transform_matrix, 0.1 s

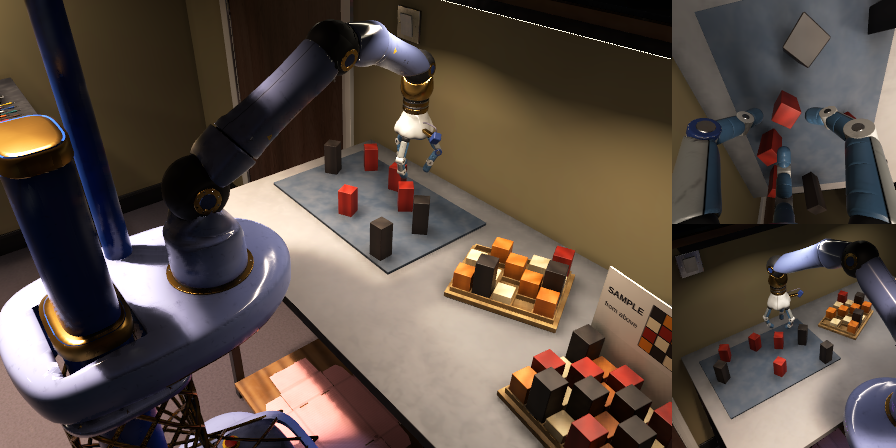R 639 73 136, -1 1 -100, -75 66 1, 55, tips 0 -35 146, 31 18 146, -31 18 146. Base. Camera -239 -808 817, 49 67 -57, 80 -60 -2
matrix: -0.662 -0.749 -0.006 0.639 -0.749 0.662 0.006 0.073 0.000 0.008 -1.000 0.136; gripper: 0.055; thumb: 0.000 -0.035 0.146; index: 0.031 0.018 0.146; middle: -0.031 0.018 0.146
base: 0.000 0.000 0.000

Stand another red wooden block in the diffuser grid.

matrix: -0.658 -0.753 -0.004 0.638 -0.753 0.658 0.009 0.085 -0.004 0.009 -1.000 0.122; gripper: 0.056; index: 0.032 0.018 0.146
